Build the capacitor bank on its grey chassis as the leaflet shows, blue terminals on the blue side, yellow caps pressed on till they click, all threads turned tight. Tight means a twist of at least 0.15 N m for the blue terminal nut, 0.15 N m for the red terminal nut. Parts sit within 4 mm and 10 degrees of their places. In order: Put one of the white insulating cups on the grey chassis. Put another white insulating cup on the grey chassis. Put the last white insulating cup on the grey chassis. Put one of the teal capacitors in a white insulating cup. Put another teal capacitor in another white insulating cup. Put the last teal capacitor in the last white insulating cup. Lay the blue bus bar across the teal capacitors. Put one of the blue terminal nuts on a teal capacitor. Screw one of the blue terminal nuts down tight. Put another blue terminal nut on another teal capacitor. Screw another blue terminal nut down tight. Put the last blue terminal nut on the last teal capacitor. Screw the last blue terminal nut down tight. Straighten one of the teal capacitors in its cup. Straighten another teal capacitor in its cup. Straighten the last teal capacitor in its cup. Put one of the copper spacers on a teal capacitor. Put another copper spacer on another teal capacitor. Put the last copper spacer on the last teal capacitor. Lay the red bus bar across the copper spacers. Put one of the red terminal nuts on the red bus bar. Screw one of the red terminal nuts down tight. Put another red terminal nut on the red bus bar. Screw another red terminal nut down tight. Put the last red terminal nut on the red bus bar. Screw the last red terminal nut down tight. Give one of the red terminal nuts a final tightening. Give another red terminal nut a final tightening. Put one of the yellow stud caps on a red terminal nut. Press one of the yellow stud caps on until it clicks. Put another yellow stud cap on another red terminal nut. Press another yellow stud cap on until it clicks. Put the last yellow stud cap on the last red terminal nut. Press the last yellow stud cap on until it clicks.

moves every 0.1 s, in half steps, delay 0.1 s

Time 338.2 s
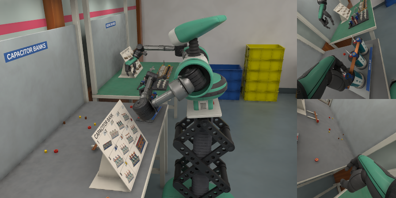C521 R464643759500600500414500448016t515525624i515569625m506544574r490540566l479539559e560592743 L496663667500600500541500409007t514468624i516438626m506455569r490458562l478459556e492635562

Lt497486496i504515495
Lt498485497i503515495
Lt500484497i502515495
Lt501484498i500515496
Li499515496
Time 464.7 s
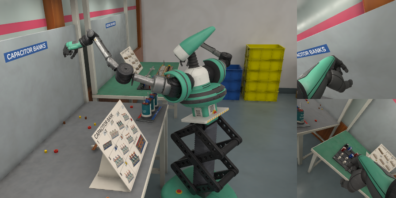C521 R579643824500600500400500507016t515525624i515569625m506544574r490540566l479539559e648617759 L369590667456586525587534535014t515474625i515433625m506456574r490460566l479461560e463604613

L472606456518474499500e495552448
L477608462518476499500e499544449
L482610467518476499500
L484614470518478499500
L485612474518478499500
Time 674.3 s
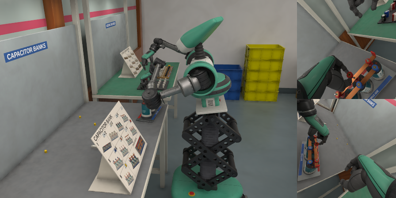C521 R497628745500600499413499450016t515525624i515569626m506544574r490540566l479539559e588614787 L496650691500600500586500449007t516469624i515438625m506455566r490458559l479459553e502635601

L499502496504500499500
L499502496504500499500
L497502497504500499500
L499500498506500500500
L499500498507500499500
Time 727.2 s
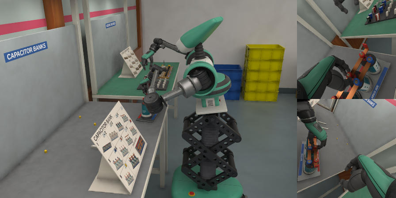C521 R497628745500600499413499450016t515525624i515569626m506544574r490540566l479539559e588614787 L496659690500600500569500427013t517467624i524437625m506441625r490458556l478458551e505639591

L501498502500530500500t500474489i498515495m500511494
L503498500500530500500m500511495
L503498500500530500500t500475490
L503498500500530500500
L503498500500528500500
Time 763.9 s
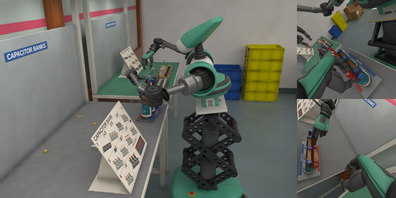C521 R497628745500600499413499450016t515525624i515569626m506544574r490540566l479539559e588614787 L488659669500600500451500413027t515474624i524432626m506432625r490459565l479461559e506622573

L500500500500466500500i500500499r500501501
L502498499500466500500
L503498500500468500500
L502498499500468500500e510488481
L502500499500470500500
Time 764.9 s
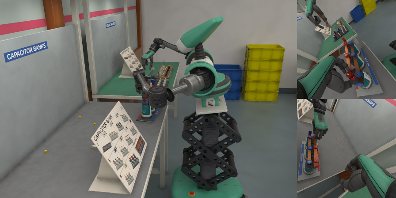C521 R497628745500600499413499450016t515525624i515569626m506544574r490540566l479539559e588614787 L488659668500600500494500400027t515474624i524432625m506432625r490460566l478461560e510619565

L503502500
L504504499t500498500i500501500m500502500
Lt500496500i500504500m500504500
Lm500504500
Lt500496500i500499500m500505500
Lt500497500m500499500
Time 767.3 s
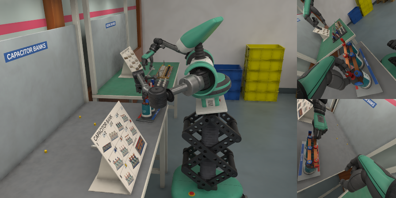C521 R497628745500600499413499450016t515525624i515569626m506544574r490540566l479539559e588614787 L489660668500600500485500401013t516464624i524435625m506437625r490459557l478460552e509620566

L501498502500536500500t502475489i498512496m500511495
L501498502500534500500i498513496r499499499l500499499
L502500499500534500500r499499499
L502498499500534500500
L503498500500534500500t497475489r500499499
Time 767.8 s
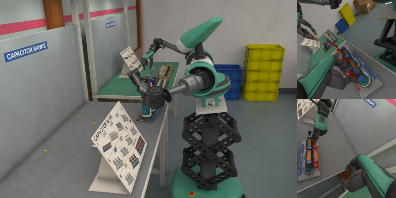C521 R497628745500600499413499450016t515525624i515569626m506544574r490540566l479539559e588614787 L488660669500600500456500410013t520463623i523434625m506438624r490458556l478458551e506622572

L503500500500522500500
hold
hold
L503498497499504498500t494475489m500509496r500499500
L503498497499514498500
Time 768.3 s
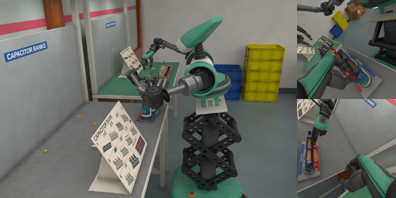C521 R497628745500600499413499450016t515525624i515569626m506544574r490540566l479539559e588614787 L488660669500600500447500415012t520463624i523434625m506438624r490457555l478458551e505623574

L502500499500524500500
L502500499500520500500
Lt493476489i499514495
hold
hold
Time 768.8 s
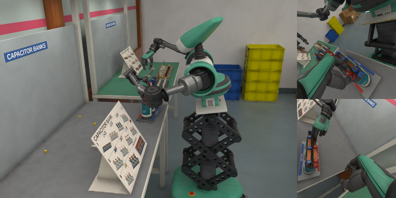C521 R497628745500600499413499450016t515525624i515569626m506544574r490540566l479539559e588614787 L488660669500600500438501422012t519463623i523434625m506438624r490457556l478458551e504623577

L502498499498508501500t492476489
L502498499498522501500
L502498499498524501500
L502498499499516498500
hold
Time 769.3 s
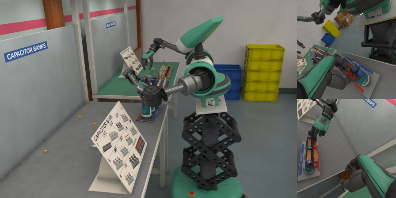C521 R497628745500600499413499450016t515525624i515569626m506544574r490540566l479539559e588614787 L488660669500600500429500429013t518463623i524434625m506438624r490457556l478458551e503623579

Lt492476489
hold
L503500497t502489496i499507498m500505498
Lt509507503i500499500m499498500
Lt509515507i500496501m499495502
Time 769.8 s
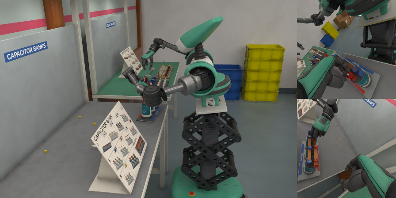C521 R497628746500600499413499450016t515525624i515569626m506544574r490540566l479539559e588614787 L488659670501600500428501431000t506448617i524436624m506441623r490457556l478458551e503623581

Lt509516506i500495501m500495501
Lt509514505i500496500m500496500
Lt510512504m500497500
Lt511511504i500501500m500499501
Lt512512503i500502500
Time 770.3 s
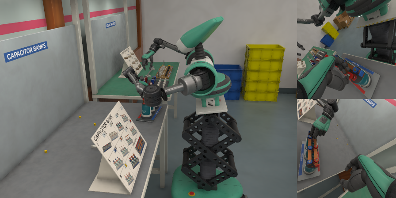C521 R497628745499600499413499450016t515525624i515569626m506544574r490540566l479539559e588614787 L489658669500600501428501431013t512460621i524431625m505434625r490457556l478458551e503623580

Lt512513503i500503500
Lt511513503
Lt508511503i500502500m500500499
Lt497502501r500501502l500501501
Lt494498500
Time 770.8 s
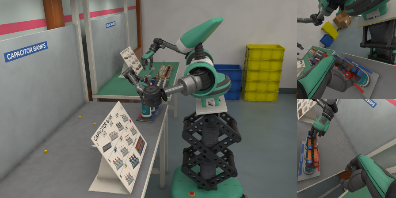C521 R497628745500600499413499450016t515525624i515569626m506544574r490540566l479539559e588614787 L489660669501600500428500431025t524474625i524434625m505434625r490457556l478459551e503623580

Lt494496499l500500501
hold
L499486498i500499500
L500462500
L492448497501494502500
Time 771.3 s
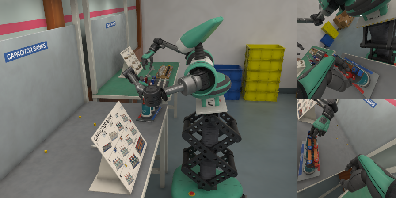C521 R497628745500600499413499450016t515525624i515569626m506544574r490540566l479539559e588614787 L488658669501600500428500430021t518470624i524434625m505434624r490458558l478459552e503623580

L478454493500484500500t499502500m500499500r500500502l501502502
L457472487500474500500t498503501m501499501r500500504l501501503
L439492485500466500500m501499501r500500504l501502504e504486483
L429508483500462500500t498502500r500499503l501501505
L429516483500460500500r500500502
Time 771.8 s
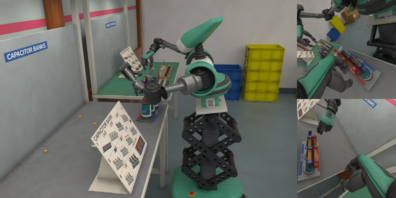C521 R497628745500600499413499450016t515525624i515569626m506544574r490540566l479539559e588614787 L477651665501600500446500416025t516473624i524433625m506433625r490458562l479461557e503619578

L433518484500460500500r500500502
L436520485498460501500l500500501
L439522485498462501500r500501501l500500501
L441522485500462500500
L443522486500460500500r500501501
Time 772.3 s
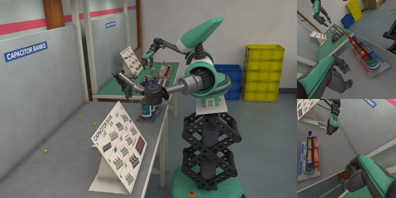C521 R497628745499600499413499450016t515525624i515569626m506544574r490540566l479539559e588614787 L462656662501600499475500403025t515474624i524433625m506433625r490458564l479461559e504620576

L443522486501460502500
L446522487500460503500r500501501e503498492
L446524487498460501500e503496495
L446524487500460500500r500501501
L446524487500460500500
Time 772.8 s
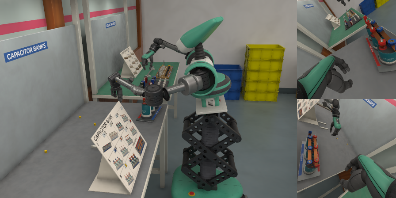C521 R497628745499600499413499450016t515525624i515569626m506544574r490540566l479539559e588614787 L446662658501600499514499401025t515474624i524433625m506433625r490460566l479461560e505620575

L446524487500460500500
L447524488500462503500
L446528487500462503500
L446528487500460500500
L443528486500460500500
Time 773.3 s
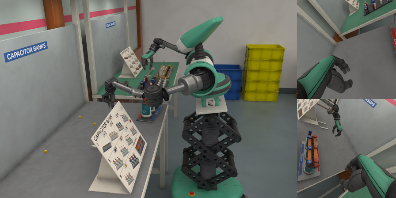C521 R497628745500600499413499450016t515525624i515569626m506544574r490540566l479539559e588614787 L432669654501600500547499412025t515474624i524433625m506433625r490460566l479461560e504622577

L443528486500460500500
L441532485498460501500e491498524
L439534485498460501500e488498529
L436534485500462503500
L436536485500462500500
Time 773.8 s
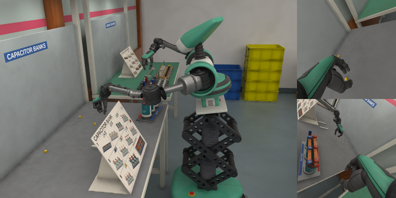C521 R497628745499600499413499450016t515525624i515569626m506544574r490540566l479539559e588614787 L418677650501600500572499431025t515474624i524433625m506433625r490460566l479461560e502622582

L440534486500466500500
L451528490500474500500
L469518492500484503500
L486508496500492503500
hold
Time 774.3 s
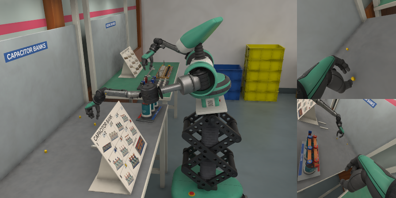C521 R497628745500600499413499450016t515525624i515569626m506544574r490540566l479539559e588614787 L407683647501600500586499449025t515474624i524433625m506433625r490460566l479461560e500624593

hold
hold
L502504499500494500500
L502508496500488500500
L503510495500486500500
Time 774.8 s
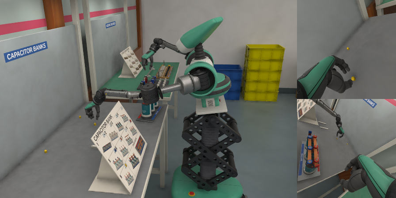C521 R497628745500600499413499450016t515525624i515569626m506544574r490540566l479539559e588614787 L406684647500600500587500451025t515474624i524433625m506433625r490460566l479461560e500624593

L503512495500486500500
L503512497500484500500
L503514497500484500500
L503512497500484500500
L502514499500484500500
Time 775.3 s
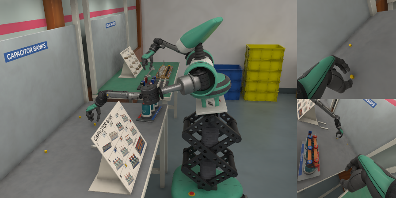C521 R497628745500600499413499450016t515525624i515569626m506544574r490540566l479539559e588614787 L407688646500600500594500465025t515474624i524433625m506433625r490460566l479461560e500625592

L502514499500486500500
L502516499499488498500
L500520500
L500526500
L500518500
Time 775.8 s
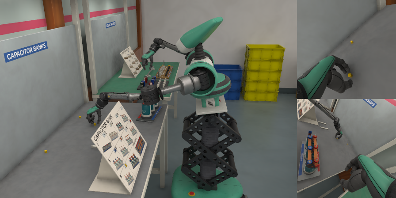C521 R497628745500600499413499450016t515525624i515569626m506544574r490540566l479539559e588614787 L407692646501600500596499473025t515474624i524433625m506433625r490460566l479461560e500626593

hold
hold
Lt500498500i500501500m500503500
L500500500t500496500i500503500m500505500
Lm500505500
Lt500496500i500504500m500505500
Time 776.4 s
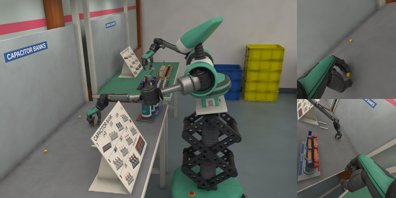C521 R497628745500600499413499450016t515525624i515569626m506544574r490540566l479539559e588614787 L407694646500600500596499473020t515471624i524435625m506437625r490460566l479461560e500628594

Lt500497500i500504500m500505500
Lt500497500i500504500m500505500
Lt500497500i500504500m500505500
Lt499497500i500504500m500505500
Lt499497500i500504500m500505500
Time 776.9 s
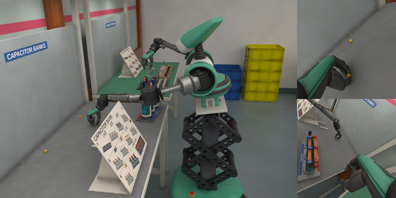C521 R497628745500600499413499450016t515525624i515569626m506544574r490540566l479539559e588614787 L407694646500600500596499473008t515466624i524441625m507445626r490460566l479461560e500628594

Lt499500500i500501500m500501499
Lt501495498m500502498r500500499
Lt501490497i499502499m499503498r500500497l500499498
Lt502488496i499504498m499505498l501500497
Lt501490497i499506498r500500497l501499497
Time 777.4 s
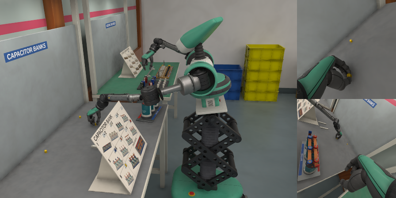C521 R497628745500600499413499450016t515525624i515569626m506544574r490540566l479539559e588614787 L407694646500600500596499473005t515464623i524441625m506447625r490460564l479461558e500628594

Lr500500497l501499497
Lt501494499m500501500r500500497
Lt501496499m500499500r500500497l500500498
Lr500500497l500500498
Ll500500498
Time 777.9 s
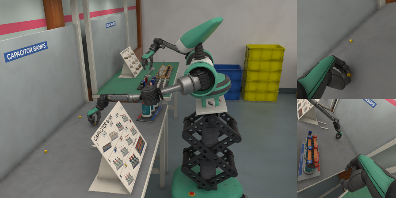C521 R497628745500600499413499450016t515525624i515569626m506544574r490540566l479539559e588614787 L407694646500600500596500473004t515464624i524441625m506449624r490460560l479460554e500628594

L502496499i498506498r500499498l500499498
L502474499e498482491
L503450500e497470484
L519430510t501494499m501500501r499499499l500499499
L540428518
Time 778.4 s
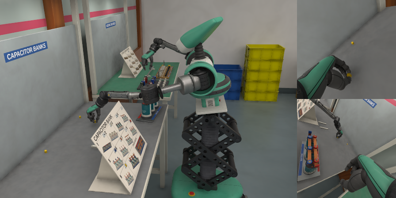C521 R497628745500600499413499450016t515525624i515569626m506544574r490540566l479539559e588614787 L408687646500600500596500473004t515464624i524441625m506449624r491459557l479459552e500624592

L560428529500502500500
L577436536t501493497i499507497r500498499
L588444542500502500500t501492497i499508497
L592450544499502498500t501491497i498508497m500501499
L595456547499504498500e504474483
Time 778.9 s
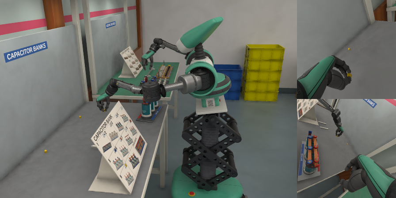C521 R497628745500600499413499450016t515525624i515569626m506544574r490540566l479539559e588614787 L425671654499600500596501472004t515463624i524442625m506449625r490457556l478458551e502617581

L595458547499504498500
L596460546499504498500
L596462546
L595462547500504497500m500500501
L596462549e495480512
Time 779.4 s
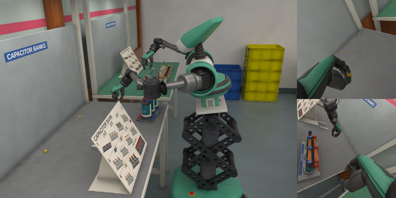C521 R497628745500600499413499450016t515525624i515569626m506544574r490540566l479539559e588614787 L451660668499600500595500469003t515463624i524441625m506449624r490457556l478458551e502612578

L598466547499504498500e493478519
L598466547e491480526
L598468547e489484533
L598468547500504500500e489482542
L598472547e488484547
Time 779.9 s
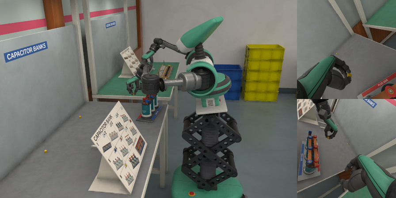C521 R497628745500600499413499450016t515525624i515569626m506544574r490540566l479539559e588614787 L475652680499600500594501467003t515463624i524441625m506449625r490457556l478458551e500607586

L595476547e489484555
L585484542500502497500e492486555
L571492536
L547510523
L522520510
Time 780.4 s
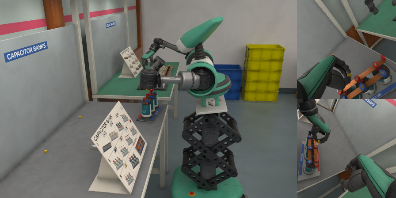C521 R497628745499600499413499450016t515525624i515569626m506544574r490540566l479539559e588614787 L494648690500600500594500465003t515463624i524441625m506449625r490457556l478458551e498604596

L507518502
hold
hold
L500500500
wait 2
L499500498
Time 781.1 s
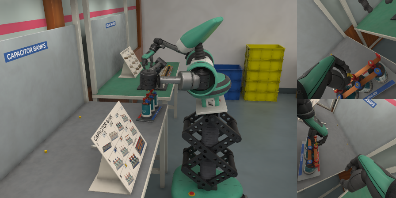C521 R497628745500600499413499450016t515525624i515569626m506544574r490540566l479539559e588614787 L496651690500600500594500465003t515463624i524441625m506449625r490457556l478458551e498606598

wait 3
L500500500
L499500498500500503500
L499500498501500504500
hold
L500500500503500503500
L499502498t502494498m500499500
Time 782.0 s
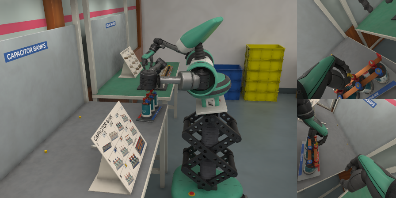C521 R497628745500600499413499450016t515525624i515569626m506544574r490540566l479539559e588614787 L495651690498600500594502465004t515463624i524441625m506449625r490457556l478458551e498606598

L499504498
L500506500t502495499i499507498
L500508500t501495499m500498501
L500510500
L500510500
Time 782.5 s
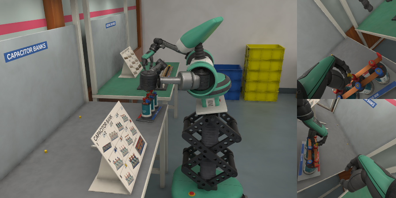C521 R497628745500600499413499450016t515525624i515569626m506544574r490540566l479539559e588614787 L495653690497600501594503465004t515464624i524441625m506448625r490457556l478458551e498607597

L500508500
L502508499
L502510499
L500508500
hold
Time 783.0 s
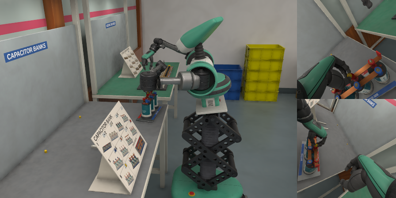C521 R497628745499600499413499450016t515525624i515569626m506544574r490540566l479539559e588614787 L495655690497600501594503465004t515464624i524442625m506448625r490457556l478458551e498608597

L500500500t502493498m500500499
hold
Li498507497
Lm500499501
hold
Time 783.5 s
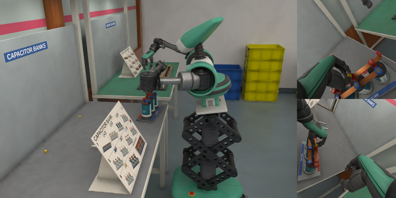C521 R497628745500600499413499450016t515525624i515569626m506544574r490540566l479539559e588614787 L495655690497600501594503465004t515464624i524442625m506448624r490457556l478458551e498608597

hold
Lt501496499i499504499
Lt500499500i500501500m500500499
L500498500t500501500i500499500m500499500
Lt500502500i500499500m500498500
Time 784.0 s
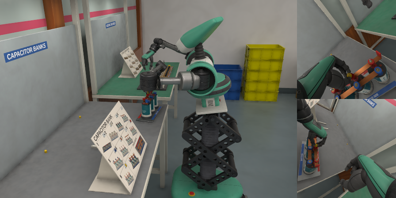C521 R497628745500600499413499450016t515525624i515569626m506544574r490540566l479539559e588614787 L495655690497600501594503465006t515465624i524440625m506448624r490457556l478458551e498608597

Lt500502500i500498500m500497501
Lt500503500i500498500m500496500
Lt500505500i500495500m500490500r500501502l500501501
Li500496500m500491500r500502506l500500503
Li500498500r500501504l500501504
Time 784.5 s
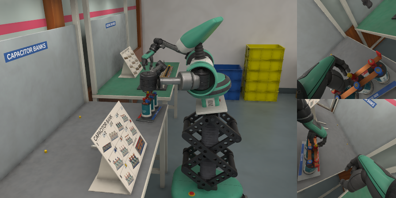C521 R497628745500600499413499450016t515525624i515569626m506544574r490540566l479539559e588614787 L495655690497600501594503465019t515470624i524435625m506438625r490458558l478459552e498608597

Lr500503504l501502506
Lm500499500r500502504
hold
L500494500r500500502l500500502
L499480498r500500502
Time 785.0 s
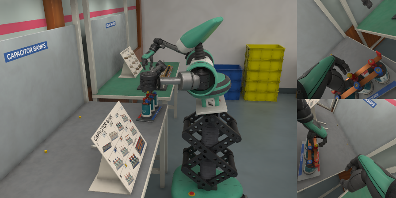C521 R497628745500600499413499450016t515525624i515569626m506544574r490540566l479539559e588614787 L495655690497600501594503465021t515471624i524435625m506436625r490461564l479461559e498608597

L493472501499500498500
L484472506497500497500r500499501
L478482509
L478496509500500497500
L484506506
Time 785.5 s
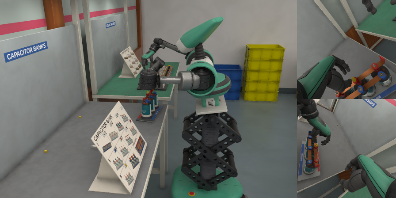C521 R497628745499600499413499450016t515525624i515569626m506544574r490540566l479539559e588614787 L492650691499600500594501465021t515471624i524435625m506436625r490460566l479461560e498606598

L491508502
L497508500
L500508500
L502510499
L502510499
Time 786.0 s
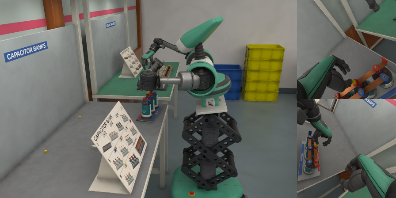C521 R497628745499600499413499450016t515525624i515569626m506544574r490540566l479539559e588614787 L490652692500600501594500465021t514471624i524435625m506436625r490460566l479461560e498607598

L502512499
L500514500
L500516500t501501501
L500518500t501502501
hold
